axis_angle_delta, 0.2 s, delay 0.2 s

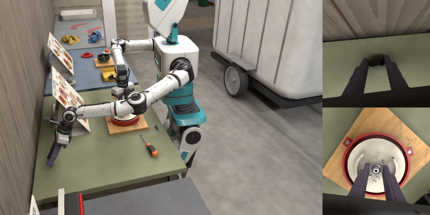R 359 101 929, 0 0 -100, -81 -59 0, 30. L 739 399 878, 49 8 -87, 17 -99 0, 39. Base. Camera 420 1500 1745, -17 -85 -50, -98 20 0

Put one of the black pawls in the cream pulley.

right position: 0.1 -2.8 4.4; gripper: 7.2
left position: -1.9 -1.7 5.4; rotation: 0.01 -0.01 -1.00 8.8; gripper: 2.8
base: 0.0 0.0 0.0
